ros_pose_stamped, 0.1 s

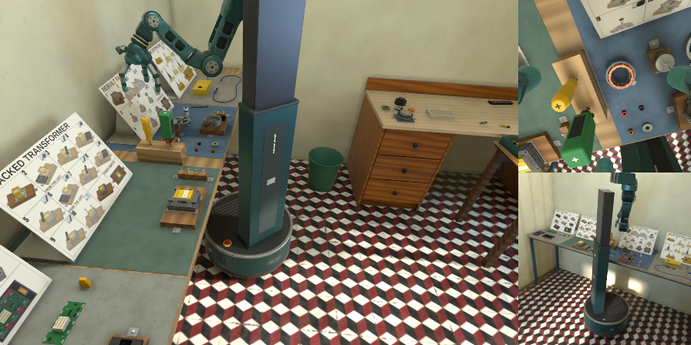R 189 404 1093, 0 3 -100, 2 -100 -3, 122, tips 0 -70 153, 60 35 153, -60 35 153. Base. Camera -1019 719 1573, 63 -48 -61, -58 -81 4
pose: {position: {x: 0.1887, y: 0.4035, z: 1.0932}, orientation: {x: -1.000, y: -0.009, z: -0.001, w: 0.014}}
gripper: {position: 0.1221}
thumb: {thumb_x: 0.0000, thumb_y: -0.0697, thumb_z: 0.1526}
index: {index_x: 0.0598, index_y: 0.0346, index_z: 0.1528}
middle: {middle_x: -0.0600, middle_y: 0.0347, middle_z: 0.1528}
base: {forward: 0.0000, left: 0.0000, turn_left: 0.000}

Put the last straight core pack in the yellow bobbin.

pose: {position: {x: 0.1872, y: 0.4038, z: 1.0932}, orientation: {x: -1.000, y: -0.009, z: -0.002, w: 0.014}}
gripper: {position: 0.1225}
thumb: {thumb_x: 0.0000, thumb_y: -0.0694, thumb_z: 0.1526}
index: {index_x: 0.0600, index_y: 0.0349, index_z: 0.1527}
middle: {middle_x: -0.0604, middle_y: 0.0345, middle_z: 0.1528}
base: {forward: 0.0024, left: -0.0001, turn_left: -0.054}
